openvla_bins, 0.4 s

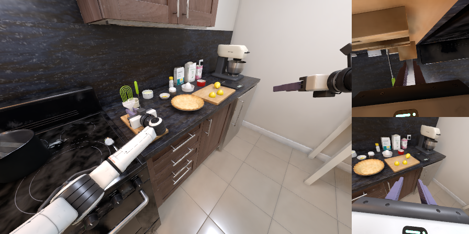R 472 -125 515, -5 -12 99, 100 -3 5, 50. L -255 -37 657, -69 -30 66, -72 40 -57, 19. Base. Head -6 35. Camera 432, 0 -82 -57

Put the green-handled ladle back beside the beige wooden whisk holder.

128 128 128 128 128 128 99 128 129 129 128 128 128 0 128 128 128 128 128
